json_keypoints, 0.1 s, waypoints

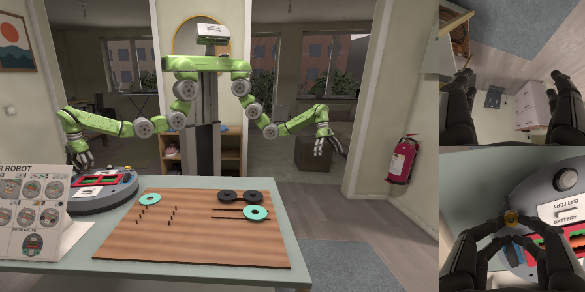R -6 -714 96, 0 0 -100, 70 72 0, 20, tips 18 -18 147, 18 18 146, -18 7 143, -18 -7 143. L 551 454 74, 41 -14 -90, 32 95 0, 126, tips 18 74 147, 18 -74 147, -18 -74 147, -18 74 147. Base. Camera 1123 -725 506, -77 55 -31, 59 81 -1
{"right": {"points": [-5.8, -713.8, 215.6, -19.6, -728.0, 95.6, 8.2, -699.2, 95.6], "thumb": [18.1, -18.4, 146.6], "index": [18.4, 17.6, 146.4], "middle": [-18.4, 7.1, 142.6], "ring": [-18.4, -7.1, 142.6]}, "left": {"points": [501.1, 470.7, 181.6, 574.3, 522.8, 73.5, 526.9, 384.5, 73.6], "thumb": [18.4, 74.0, 146.6], "index": [18.4, -74.0, 146.6], "middle": [-18.4, -74.0, 146.6], "ring": [-18.4, 74.1, 146.5]}, "base": [0.0, 0.0, 0.000]}

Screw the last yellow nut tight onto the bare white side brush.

{"right": {"points": [-14.3, -717.3, 216.0, -26.3, -721.8, 96.0, -1.8, -712.9, 96.0], "thumb": [18.4, -8.9, 143.4], "index": [18.4, 4.9, 142.1], "middle": [-18.4, 5.7, 142.1], "ring": [-18.4, -5.7, 142.1]}, "left": {"points": [501.2, 471.4, 181.1, 574.1, 523.2, 72.8, 526.9, 384.9, 73.4]}, "base": [0.0, 0.7, 0.000]}
